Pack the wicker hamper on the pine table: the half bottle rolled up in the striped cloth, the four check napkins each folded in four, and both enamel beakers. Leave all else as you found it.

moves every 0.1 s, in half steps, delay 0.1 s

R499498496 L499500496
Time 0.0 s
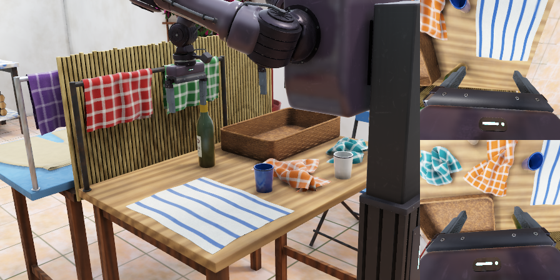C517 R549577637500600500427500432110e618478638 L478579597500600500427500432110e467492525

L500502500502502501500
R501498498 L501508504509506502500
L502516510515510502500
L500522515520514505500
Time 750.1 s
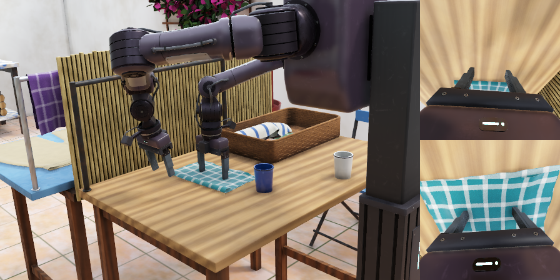C517 R494642620500600500569500428100e562545624 L457624586518597516432500573070e457525507

hold
R506502499 L505502505
R506500500500502500497 L513506511
R507496502 L519508518
R507492502500500500495 L524510523
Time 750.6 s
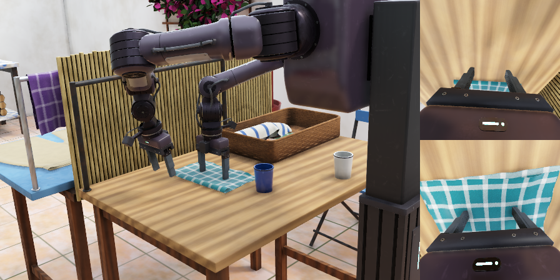C517 R495642620500600500568500427100e563545625 L458625587518597516432500573070e457526509

R505488503499500502500 L527514526
R505486503 L529514525
R507488504 L529512525
R508490506500502500494 L529512525
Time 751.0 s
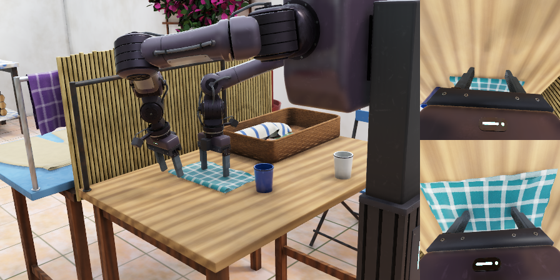C517 R496640621499600499568500427095e565544627 L464628593518597516432500573070e458528514

R510492508498502500500 L529514524
R513496511498500500494 L527512526
R514498513499500502500 L528510528
R514498513499500502494 L529510525
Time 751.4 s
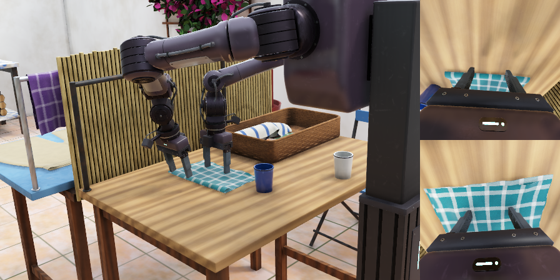C517 R498638623499600498568500426083e567543629 L470631599518597516432500573070e460531520

R516498514 L531512523e513506534
R516498512499500502494 L529512525
R514500513 L527510526
R513502511 L527514524
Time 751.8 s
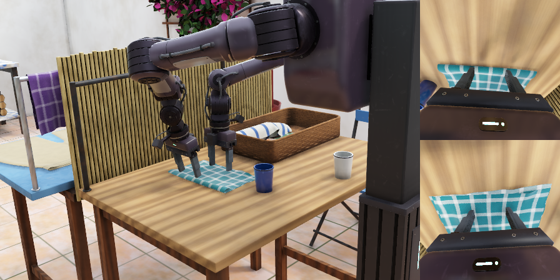C517 R501638627497600497567500426071e572543633 L477634605518597516432500573070e463533527

R510506508 L521518519
R508512506498500500500 L518524514
R505514503 L512522507
R502510500 L507516504
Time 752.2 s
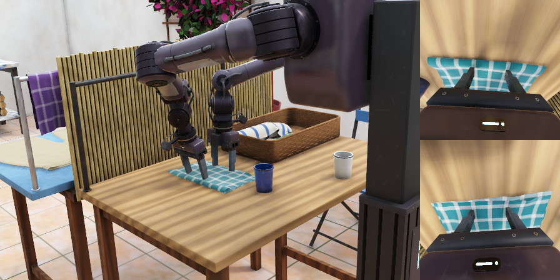C517 R503640629496600496567500426071e574544634 L482638610518597516432500573070e466536532

R501504498 L504508499
hold
R501498498502500500497
R501498498502500500508
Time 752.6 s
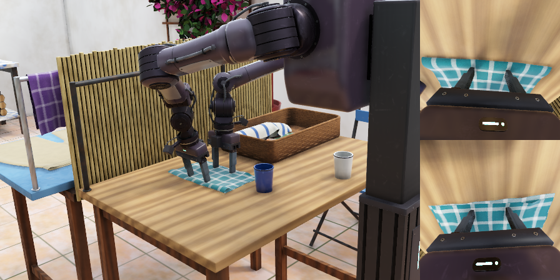C517 R503641629496600496568500426071e574545634 L483640611518597516432500573070e467537534

hold
hold
hold
hold
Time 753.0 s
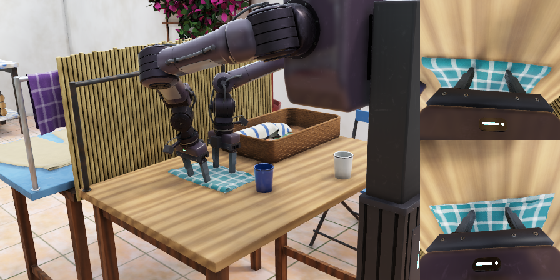C517 R503641629496600497568500426069e574545634 L483640611518597516432500573070e467537533

hold
hold
R499500496 L500498498
L498498500
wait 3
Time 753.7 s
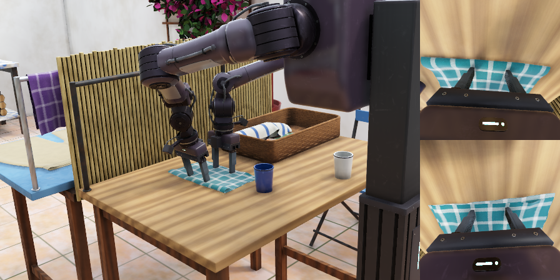C517 R503641629496600497568500426069e574545634 L482640611518597516432500573070e467537534

R500500498 L501500498
R500502498 L502502500
R499506496 L502504500
R501508496 L502506500
L500506498
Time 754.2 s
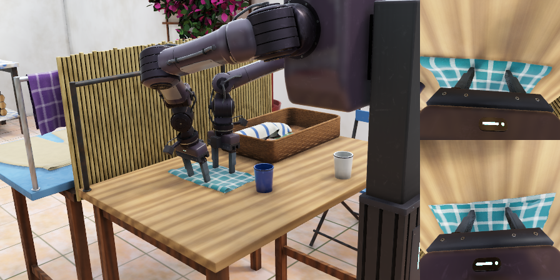C517 R503642629496600497568500426069e573545633 L483641611518597516432500573070e468538534

L500508498
R501506498498500500493 L500508498500500500490
L500506498500500500490
R501508498 L500506498500500500490
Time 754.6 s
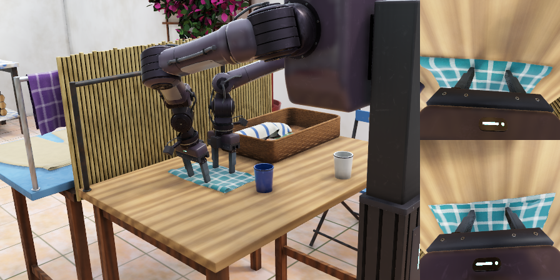C517 R503642629496600497568500426069e573545633 L483641612518597516432500574070e468538535

R501508498500500500504
R501506498
L499504496500500500504
R501506498500500500495 L499504496500500500497
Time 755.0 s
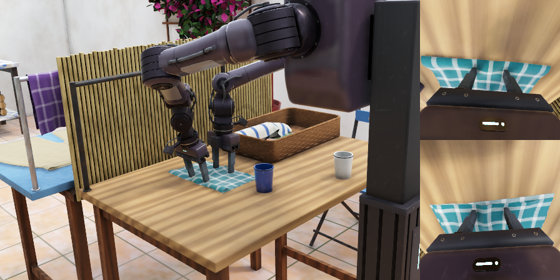C517 R503642629496600497568500426063e573545633 L483641612518597516432500574061e468538535

hold
L501506496
hold
L499504496
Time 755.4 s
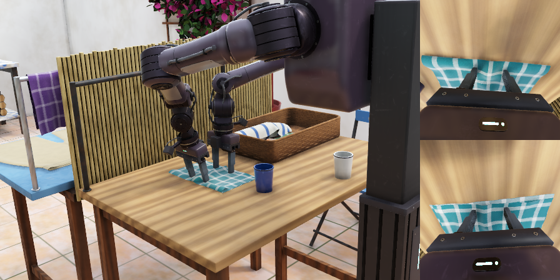C517 R503642629496600497568500426063e573545633 L483641612518597517432500574058e468538535

hold
R501508498 L499506496
hold
R503506497
hold
